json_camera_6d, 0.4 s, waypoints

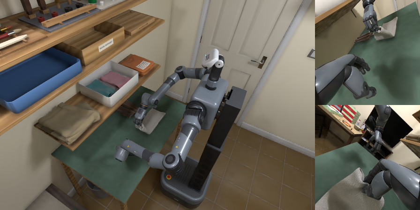R -143 154 1586, -15 78 61, -47 49 -73, 0, tips 16 30 123, 23 46 123, 6 46 124, -13 48 121. L -235 354 1385, -5 70 71, 28 69 -67, 50, tips 17 -13 124, 27 -80 125, 6 -80 125, -16 -80 121. Base. Camera 1365, 7 -70 -71
{"right": {"position": [-0.143, 0.154, 1.586], "rotation": [0.872, 0.394, -0.292, -0.468, 0.492, -0.734], "gripper": 0.000, "thumb": [0.016, 0.030, 0.123], "index": [0.023, 0.046, 0.123], "middle": [0.006, 0.046, 0.124], "ring": [-0.013, 0.048, 0.121]}, "left": {"position": [-0.235, 0.354, 1.385], "rotation": [0.960, -0.161, 0.229, 0.276, 0.694, -0.665], "gripper": 0.050, "thumb": [0.017, -0.013, 0.124], "index": [0.027, -0.080, 0.125], "middle": [0.006, -0.080, 0.125], "ring": [-0.016, -0.080, 0.121]}, "base": [0.000, 0.000, 0.000]}

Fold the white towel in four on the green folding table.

{"right": {"position": [-0.130, 0.131, 1.590], "rotation": [0.868, 0.393, -0.302, -0.468, 0.447, -0.762], "gripper": 0.000, "thumb": [0.021, 0.064, 0.109], "index": [0.022, 0.029, 0.115], "middle": [0.006, 0.038, 0.119], "ring": [-0.012, 0.048, 0.121]}, "left": {"position": [-0.235, 0.354, 1.385], "rotation": [0.960, -0.162, 0.229, 0.276, 0.694, -0.665], "gripper": 0.050, "thumb": [0.017, -0.013, 0.124], "index": [0.026, -0.080, 0.125], "middle": [0.006, -0.080, 0.125], "ring": [-0.015, -0.079, 0.122]}, "base": [0.000, 0.000, 0.000]}
